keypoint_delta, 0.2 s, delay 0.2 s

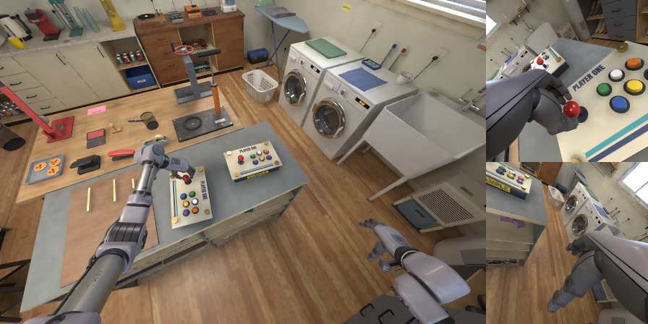R 459 661 81, 0 100 0, 20 0 98, 96, tips 15 -12 123, 26 105 124, 5 106 125, -16 106 122, -40 102 103. L -297 746 389, -1 100 0, -98 -1 -20, 36, tips 15 -21 124, 23 -73 126, 5 -72 125, -12 -43 56, -28 -40 51. Base. Head 11 57. Camera 855, 0 84 54, 100 0 0

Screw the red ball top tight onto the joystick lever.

R500500499501500501501500501 L500500498530500459475499545t500502500i500498500m500499500r500503508l500502506 B500500500 E499500
